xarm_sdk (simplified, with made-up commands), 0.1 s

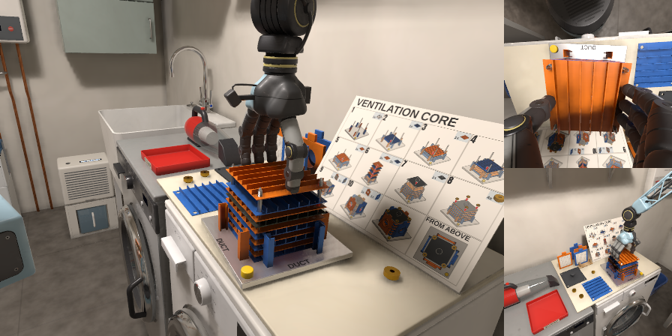R 579 -165 176, 1 0 -100, 43 90 1, 114, tips 0 -70 176, 30 67 178, 0 68 178, -30 68 178. Base. Camera 92 -519 402, 71 60 -36, 65 -76 3
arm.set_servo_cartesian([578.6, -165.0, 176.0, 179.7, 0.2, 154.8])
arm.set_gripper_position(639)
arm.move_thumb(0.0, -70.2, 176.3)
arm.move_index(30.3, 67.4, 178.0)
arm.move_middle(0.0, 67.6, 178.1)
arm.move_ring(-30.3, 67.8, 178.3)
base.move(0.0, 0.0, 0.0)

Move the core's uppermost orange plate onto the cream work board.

arm.set_servo_cartesian([579.3, -165.1, 195.0, 179.6, 0.2, 154.8])
arm.set_gripper_position(556)
arm.move_thumb(0.0, -53.8, 177.3)
arm.move_index(30.3, 59.7, 178.6)
arm.move_middle(0.0, 59.9, 178.7)
arm.move_ring(-30.3, 60.9, 179.1)
base.move(0.1, -0.1, 0.0)
